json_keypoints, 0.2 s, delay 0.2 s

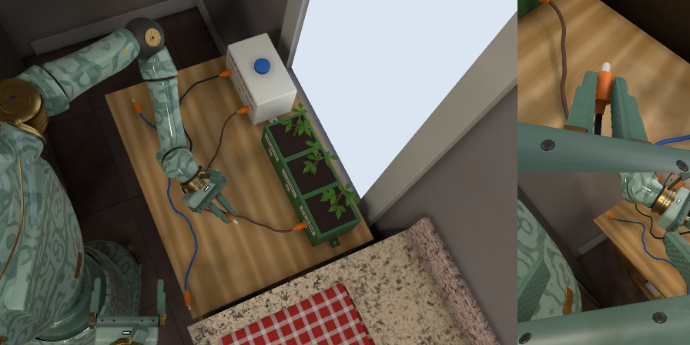R 295 -68 345, -11 95 -30, 98 6 -16, 110. L 487 163 102, 66 -46 -60, -57 -82 0, 15. Base. Camera 458 -247 1460, 7 36 -93, 100 3 9
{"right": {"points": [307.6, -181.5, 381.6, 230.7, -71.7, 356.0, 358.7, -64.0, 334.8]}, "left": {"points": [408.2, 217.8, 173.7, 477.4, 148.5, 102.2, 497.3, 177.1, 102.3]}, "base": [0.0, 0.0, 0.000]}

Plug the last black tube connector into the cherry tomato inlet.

{"right": {"points": [307.4, -181.5, 381.9, 230.6, -71.7, 356.1, 358.6, -64.0, 335.0]}, "left": {"points": [436.5, 222.8, 187.1, 526.5, 187.0, 115.5, 532.1, 206.2, 115.7]}}
